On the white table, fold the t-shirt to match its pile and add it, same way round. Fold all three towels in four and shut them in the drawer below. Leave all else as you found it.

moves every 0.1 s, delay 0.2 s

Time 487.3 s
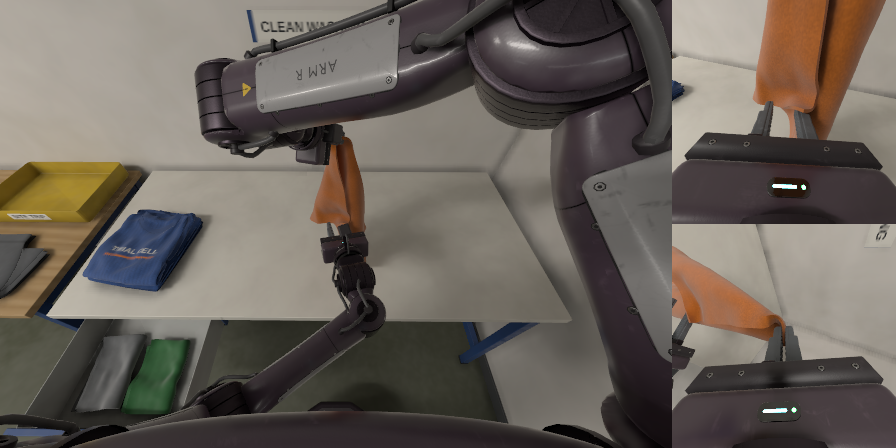C550 R502576369543555572512418556004e531510286 L500638360482529594598500519030e455624248 E500550

hold
hold
hold
hold
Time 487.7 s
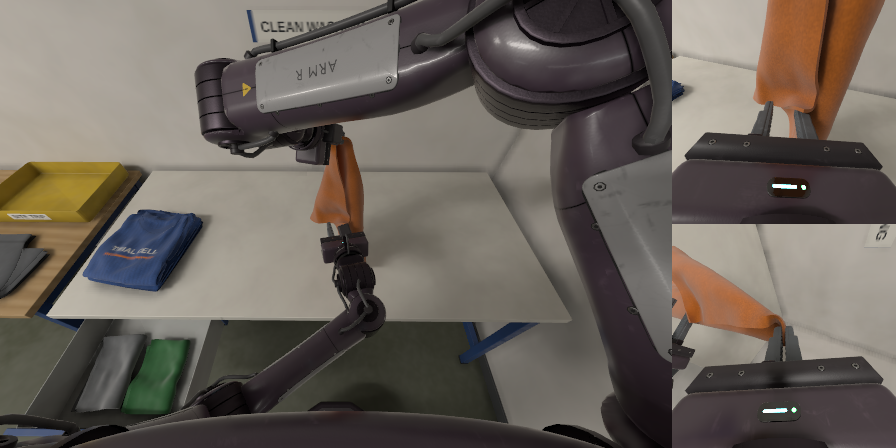C550 R502576369543555572512418556004e531510286 L500638360482529594598500519030e455624248 E500550

hold
hold
hold
hold
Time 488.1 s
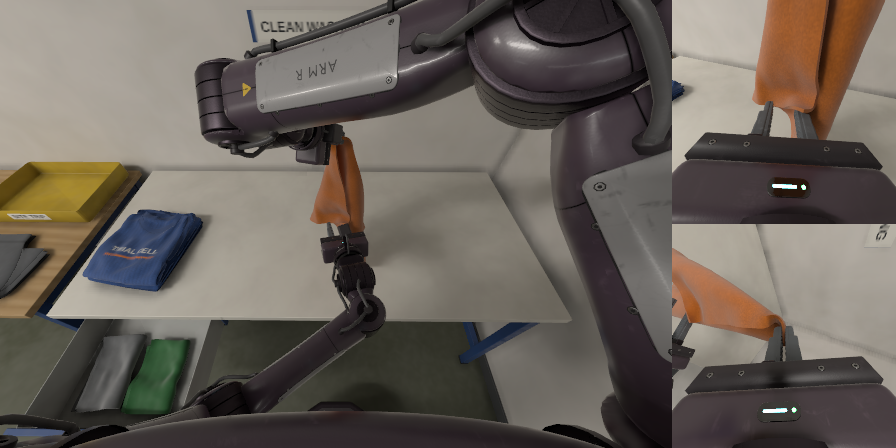C550 R502576369543555572512418556004e531510286 L500638360482529594598500519030e455624248 E500550

hold
hold
hold
hold
hold
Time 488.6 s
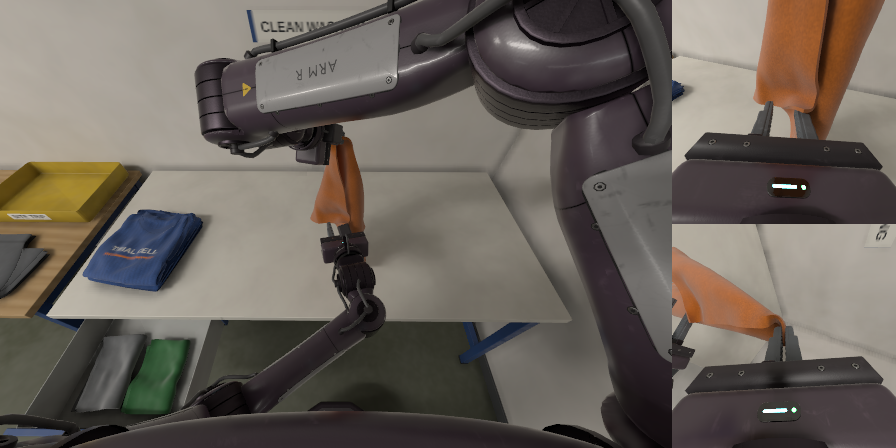C550 R502576369543555572512418556004e531510286 L500638360482529594598500519030e455624248 E500550

hold
hold
hold
Le497499507
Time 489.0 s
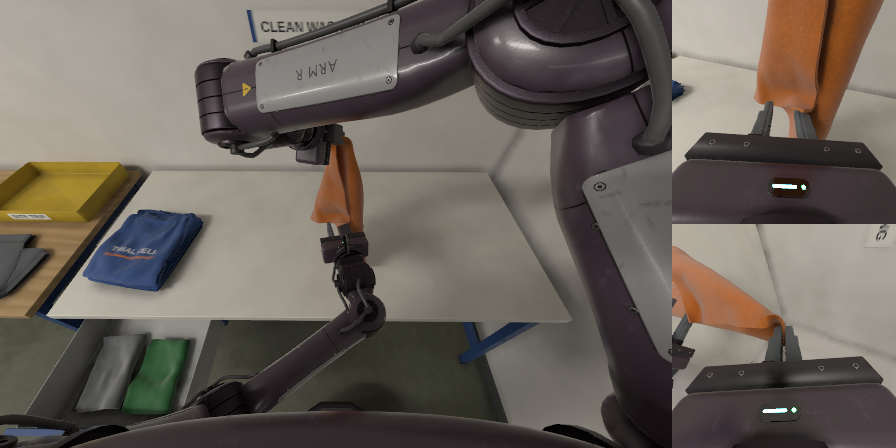C550 R502576369543555572512418556004e531510286 L500638360482529594598500519030e455624248 E500550

L501498499e490497517
Le484494526
Le483491529
Le484489529
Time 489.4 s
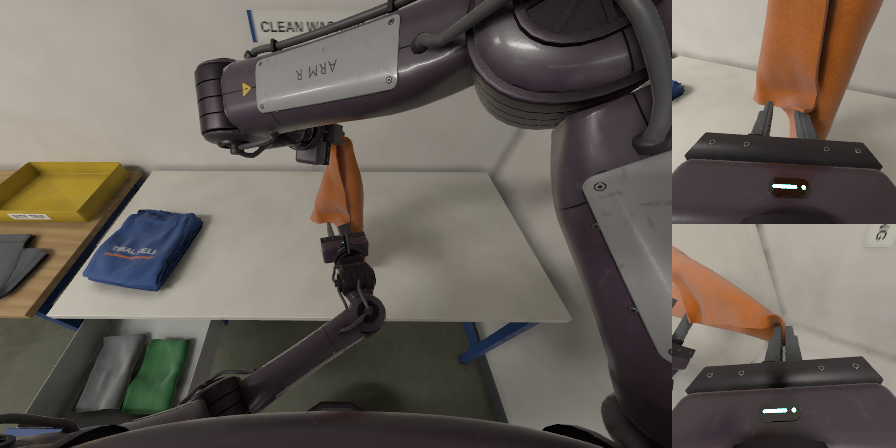C550 R502576369543555572512418556004e531510286 L500638360482529594598500519030e451623255 E500550

Le486488529
L500500499e487486528
Le489484527
Le491483527
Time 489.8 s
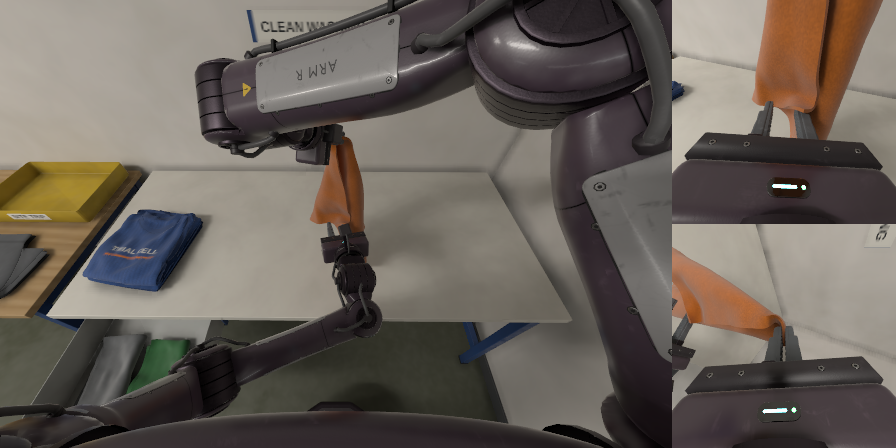C550 R502576369543555572512418556004e531510286 L500638360482529594598500519030e445617267 E500550

Le493482526
Le495481525
Le496480524
Le497479522
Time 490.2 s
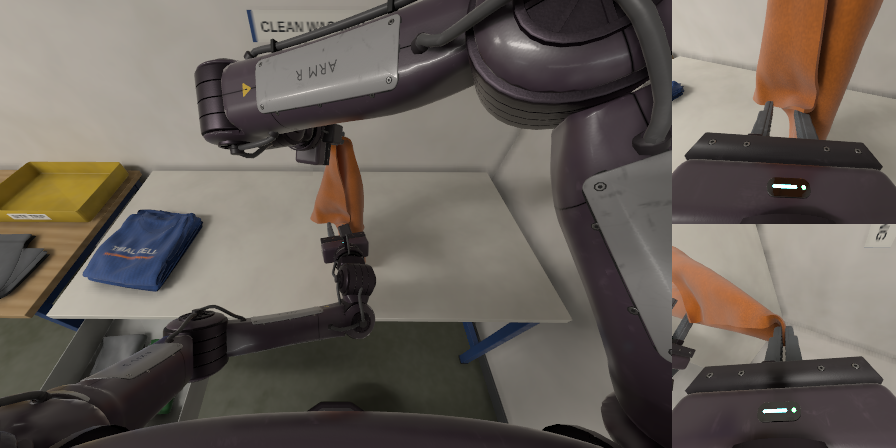C550 R502576369543555572512418556004e531510286 L500638360482529594598500519030e441610278 E500550

Le498478522
Le499477521
Le499477519
Le498477516
